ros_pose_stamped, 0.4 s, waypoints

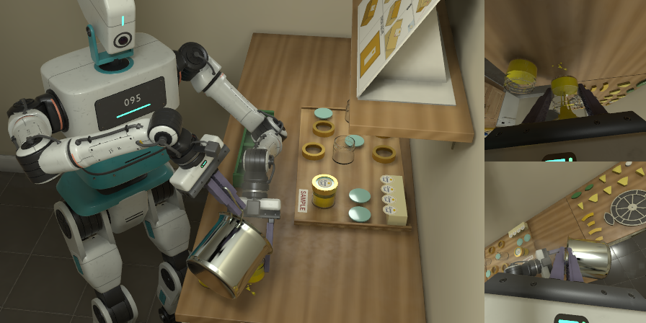R 614 -12 317, 28 45 -85, 23 -89 -39, 6. L 595 41 80, 52 -48 -71, 67 74 0, 66. Base. Camera 1497 -656 1290, -63 47 -61, 61 80 -1
right_pose: {position: {x: 0.6143, y: -0.0124, z: 0.3168}, orientation: {x: -0.958, y: -0.084, z: -0.164, w: 0.220}}
right_gripper: {position: 0.0058}
left_pose: {position: {x: 0.5948, y: 0.0408, z: 0.0802}, orientation: {x: 0.334, y: 0.862, z: -0.138, w: 0.356}}
left_gripper: {position: 0.0660}
base: {forward: 0.0000, left: 0.0000, turn_left: 0.000}

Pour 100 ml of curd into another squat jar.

right_pose: {position: {x: 0.6125, y: -0.0118, z: 0.3210}, orientation: {x: -0.959, y: -0.087, z: -0.168, w: 0.211}}
right_gripper: {position: 0.0000}
left_pose: {position: {x: 0.5940, y: 0.0410, z: 0.0815}, orientation: {x: 0.334, y: 0.861, z: -0.138, w: 0.357}}
left_gripper: {position: 0.0560}
base: {forward: -0.0002, left: 0.0000, turn_left: 0.000}
